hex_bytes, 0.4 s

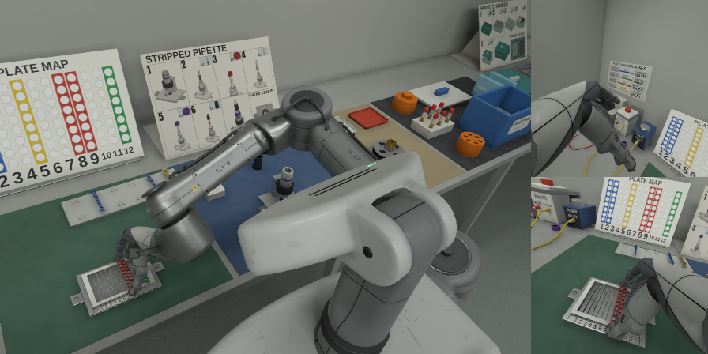R -216 735 514, -36 91 -22, -50 1 87, 52, tips 11 4 134, 16 98 135, 7 47 74, -11 45 66. L -422 374 372, -28 62 73, 95 31 9, 104, tips 9 10 133, 25 -112 135, 6 -113 135, -11 -113 131. Base. Camera 765, 7 65 76, 99 -11 0

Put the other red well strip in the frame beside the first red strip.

8008008008008008007C280B7BC80280083A7FD800800800800800800800800800800800800000800800800800800800800800800800800800800800800
